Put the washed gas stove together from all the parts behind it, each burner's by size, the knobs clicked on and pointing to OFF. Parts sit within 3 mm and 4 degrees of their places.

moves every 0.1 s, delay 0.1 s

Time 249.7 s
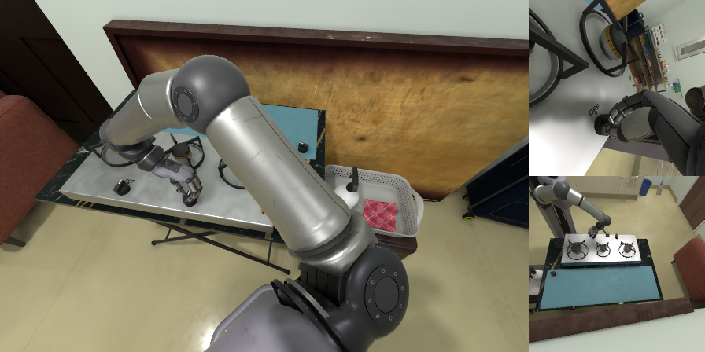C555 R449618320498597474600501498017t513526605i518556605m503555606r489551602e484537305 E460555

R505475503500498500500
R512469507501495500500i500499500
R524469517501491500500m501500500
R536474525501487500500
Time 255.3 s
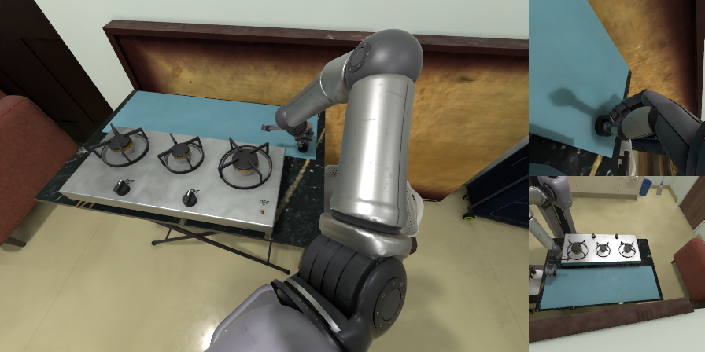C555 R533635381520597489548500588007t513530605i518551605m504549605r490546602e539536321 E460555

R499486498
R497475495500502500500
R495466489500505500500
R490460479500510500500e503476481
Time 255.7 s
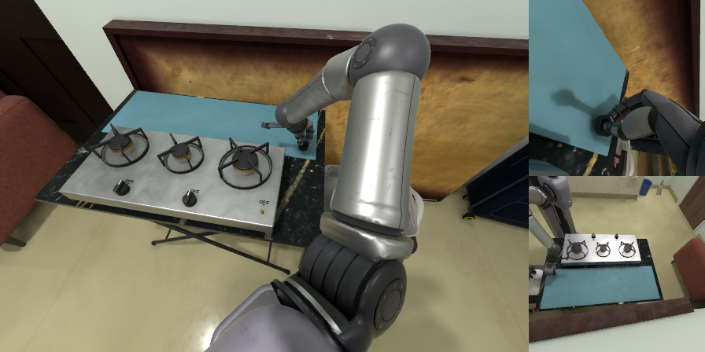C555 R532631381520597489549500587007t513530605i518550605m503549606r489546602e540534319 E460555

R486459469500515500500e500475479
R482463462500519500500e496476479
R481468458499521500500e492478481
R480474457499521500500e490481483
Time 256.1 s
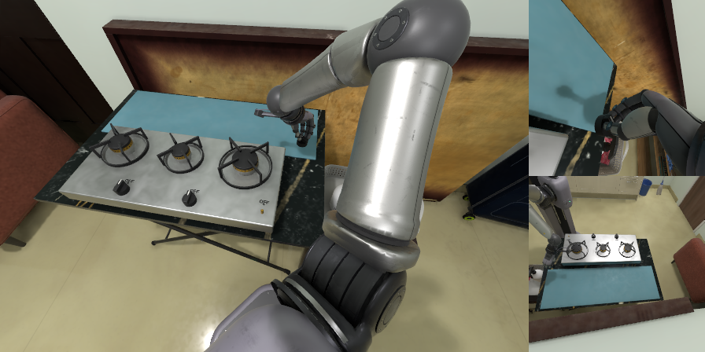C555 R528617372517598487562500578007t513530605i518550605m503549606r489546602e540524312 E460555

R480478456499521499500e489483485
R480481456499522499500e488486486
R480484456500522500500e488487487
R480486457500522500500e489489488
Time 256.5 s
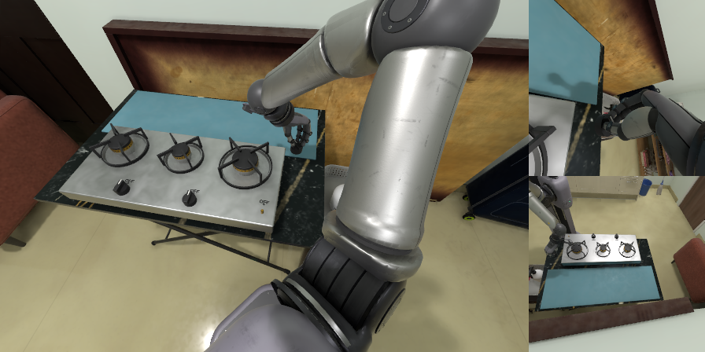C555 R521608356513597482581500559007t513530605i518550605m503549606r489546602e536518306 E460555

R480488457500522500500e489490489
R480490456499522500500e489492490
R479492456499522500500e489492490
R479494456499522500500e489493491
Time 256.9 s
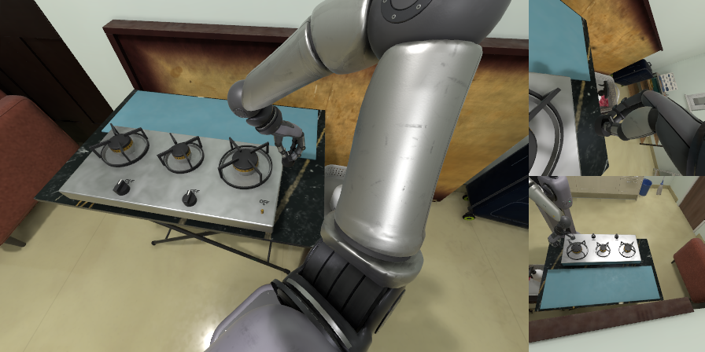C555 R514604340508598479594500535007t513530605i518550605m503549606r489546602e532514301 E460555

R480496456500521500500e489494491
R480498457500521500500t499514495i499492498e489495492
R480502457499521500500e488496494
R481507459499521500500e487498497
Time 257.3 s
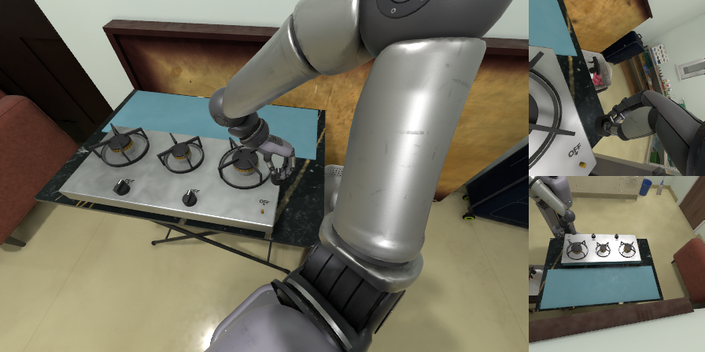C555 R507602325502598478600500510007t513530605i518550605m503549606r489546602e528511298 E460555

R483512462499519500500
R487516473500514500500e482500498
R492516483500508500500e479500497
R496512492e484500498
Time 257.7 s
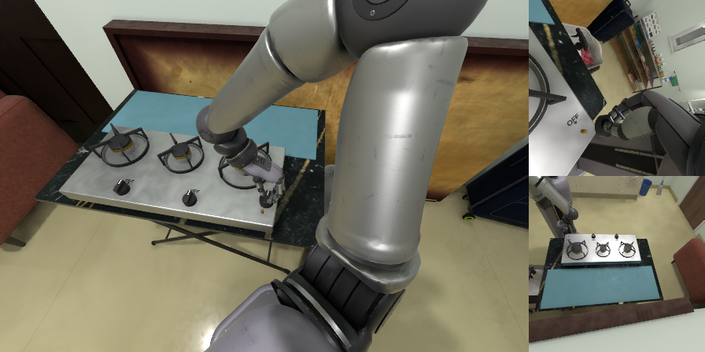C555 R501606312497597478599500486007t513530605i517550606m503549606r489546602e522510296 E460555

Re492500499
hold
hold
hold
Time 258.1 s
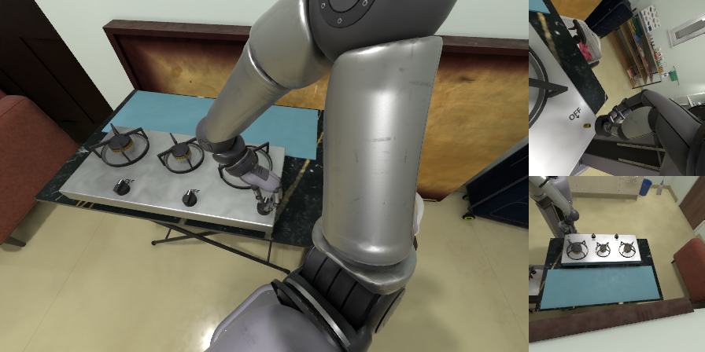C555 R500609310496597478599500483007t513530605i517550606m503549606r489546602e518510296 E460555

hold
R499501500500499500500
R498503501500497500500
R497505502499495499500t498513495i500492497m500494497
R497506502499494499500
R497506502500494499500
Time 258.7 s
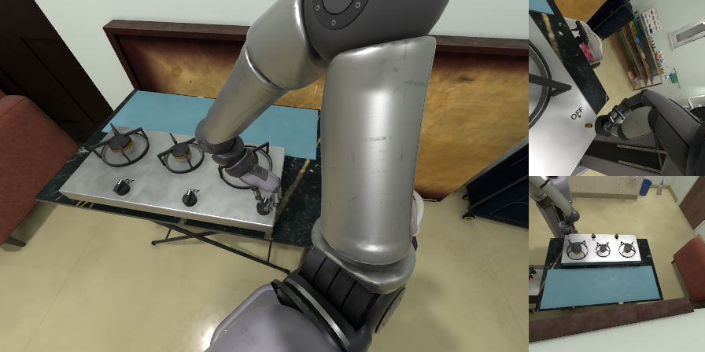C555 R499610310497597477599500486007t513530605i517550606m503549606r489546602e517511297 E460555

R497506502500495500500
R498506501500496500500
R498506501500497500500
R498506501500497499500
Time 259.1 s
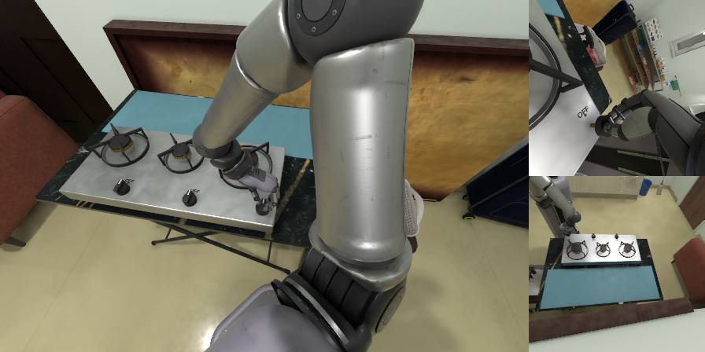C555 R499613311499597476600499493007t512529605i517550605m503549606r489546602e515512298 E460555

R498505501500497499500
R499506500
R499506500
R500506499
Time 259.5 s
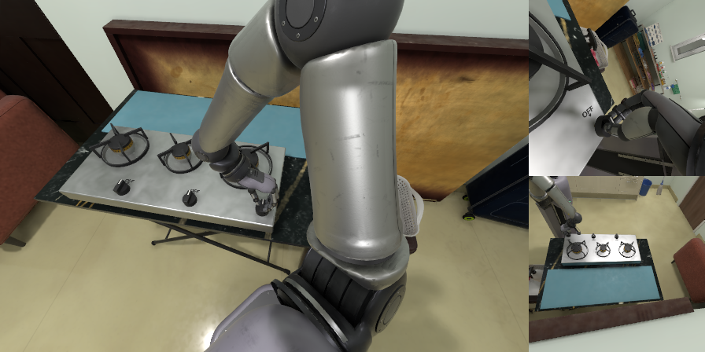C555 R498615312501597476600498497007t512529605i517550605m503549606r489546602e512513299 E460555

R500506500
R500506499
R499505499
hold
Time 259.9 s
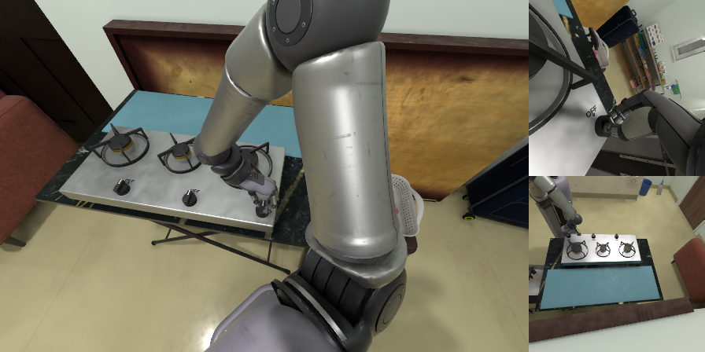C555 R498618312501597476600498497007t512529605i517550605m503549606r489546602e510514300 E460555

hold
hold
R500499499500503500500
R500499499500505500500
